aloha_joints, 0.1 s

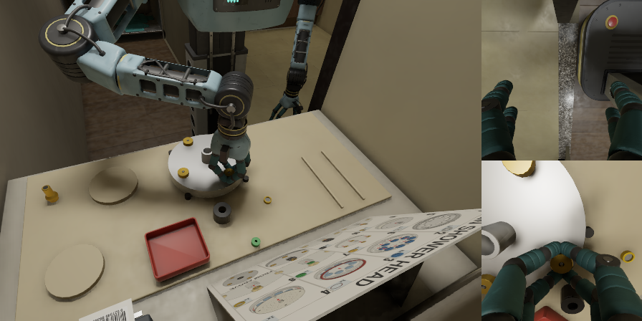R joints 59 47 -77 107 67 -86 10, 432 -171 855, 0 0 -100, 66 75 0, 0, tips 19 -7 130, 19 5 130, -19 6 131, -19 -5 130. L joints -61 32 -14 98 5 -32 120, 0 310 578, 0 0 -100, 0 -100 0, 112, tips 19 66 131, 19 -66 131, -19 -66 131, -19 66 131. Torso joints 721. Base. Camera 818 -359 1358, -60 33 -73, 41 91 8
[-1.058, 0.567, -0.239, 1.704, 0.096, -0.564, 2.099, 1.00, 0.019, 0.066, 0.131, 0.019, -0.066, 0.131, -0.019, -0.066, 0.131, -0.019, 0.066, 0.131, 1.021, 0.817, -1.341, 1.869, 1.167, -1.503, 0.177, 0.00, 0.019, -0.007, 0.130, 0.019, 0.005, 0.130, -0.019, 0.006, 0.131, -0.019, -0.005, 0.130, 0.721, 0.000, 0.000, 0.000]

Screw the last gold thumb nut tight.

[-1.059, 0.567, -0.238, 1.705, 0.095, -0.565, 2.099, 1.00, 0.019, 0.066, 0.131, 0.019, -0.066, 0.131, -0.019, -0.066, 0.131, -0.019, 0.066, 0.131, 0.983, 0.811, -1.294, 1.871, 1.145, -1.528, 0.814, 0.00, 0.019, 0.000, 0.127, 0.019, -0.005, 0.125, -0.019, -0.006, 0.125, -0.019, 0.007, 0.125, 0.721, 0.000, 0.000, 0.000]
